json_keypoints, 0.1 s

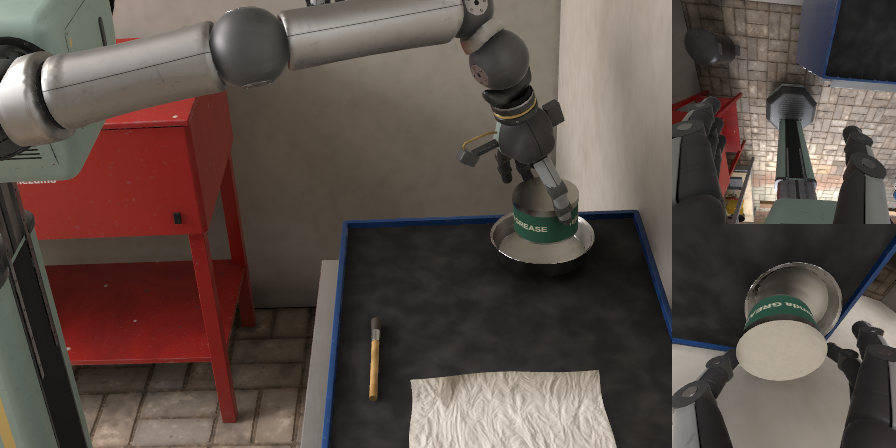R 789 -138 125, 28 13 -95, -37 93 2, 89, tips 0 -56 145, 23 78 145, 0 51 147, -23 78 145. L 473 110 297, 0 0 -100, 0 -100 0, 126, tips 0 76 145, 23 -74 147, 0 -74 147, -23 -74 147. Camera 638 -1482 953, -9 84 -54, 100 6 -8
{"right": {"points": [755.3, -153.2, 239.1, 808.8, -188.6, 123.9, 768.6, -87.2, 125.8], "thumb": [0.0, -56.2, 144.6], "index": [23.0, 77.8, 145.1], "middle": [0.0, 50.6, 146.7], "ring": [-23.0, 77.8, 145.1]}, "left": {"points": [473.6, 109.7, 416.8, 473.4, 36.8, 296.7, 473.2, 182.9, 297.0], "thumb": [0.0, 75.8, 144.9], "index": [23.0, -74.1, 146.5], "middle": [0.0, -74.1, 146.5], "ring": [-23.0, -74.1, 146.5]}}

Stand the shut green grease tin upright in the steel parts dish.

{"right": {"points": [753.4, -134.2, 232.4, 804.1, -162.1, 117.3, 769.4, -74.8, 119.1], "thumb": [0.0, -43.6, 145.2], "index": [23.0, 77.7, 145.2], "middle": [0.0, 31.8, 145.8], "ring": [-23.0, 77.7, 145.2]}, "left": {"points": [473.2, 109.9, 417.0, 473.1, 37.0, 296.9, 473.0, 183.1, 297.1]}}
